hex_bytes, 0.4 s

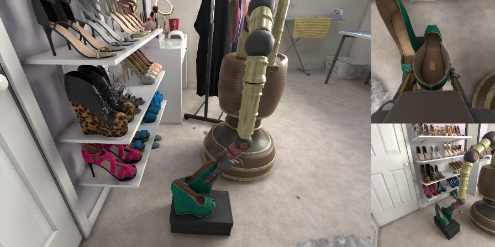R 118 771 730, -54 84 2, 3 0 100, 51. Camera 1039, 0 52 86, 100 0 0

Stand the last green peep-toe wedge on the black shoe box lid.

79B7C4863800800800AF4
